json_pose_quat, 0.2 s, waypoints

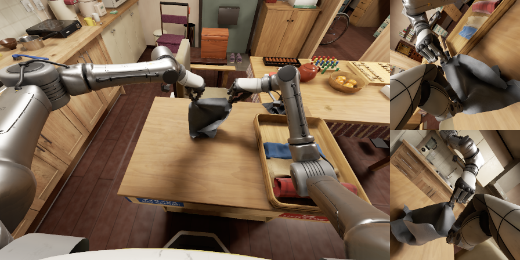R 700 -116 166, 23 41 -88, 5 90 43, 0, tips 16 38 136, 19 49 134, 7 48 68, -12 46 60. L 702 43 165, 29 2 -96, -6 100 0, 0, tips 17 -40 134, 18 -54 135, 7 -49 68, -11 -47 60. Base. Camera 133 5 637, 63 4 -78, 7 -100 0
{"right": {"position": [0.700, -0.116, 0.166], "rotation": [0.108, 0.052, 0.969, 0.217], "gripper": 0.000, "thumb": [0.016, 0.038, 0.136], "index": [0.019, 0.049, 0.134], "middle": [0.007, 0.048, 0.068], "ring": [-0.012, 0.046, 0.060]}, "left": {"position": [0.702, 0.043, 0.165], "rotation": [0.146, -0.028, 0.989, 0.005], "gripper": 0.000, "thumb": [0.017, -0.040, 0.134], "index": [0.018, -0.054, 0.135], "middle": [0.007, -0.049, 0.068], "ring": [-0.011, -0.047, 0.060]}, "base": [0.000, 0.000, 0.000]}

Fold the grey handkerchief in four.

{"right": {"position": [0.693, -0.113, 0.191], "rotation": [0.128, 0.055, 0.969, 0.205], "thumb": [0.022, 0.081, 0.114], "index": [0.026, 0.016, 0.112]}, "left": {"position": [0.694, 0.048, 0.190], "rotation": [0.163, -0.032, 0.986, 0.006], "gripper": 0.001, "thumb": [0.022, -0.079, 0.115], "index": [0.026, -0.018, 0.113]}}
